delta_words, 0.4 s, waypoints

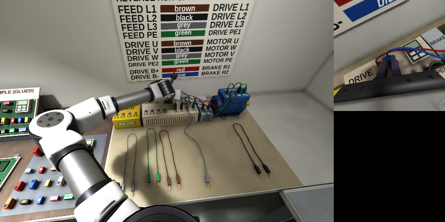R 23 493 630, 14 70 70, 98 -1 -18, 11. Base. Head -6 43. Camera 605, 0 69 73, 100 0 0

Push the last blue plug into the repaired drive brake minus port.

R right 1 down 20 away 2 tipnear 1 close 11 B500500500
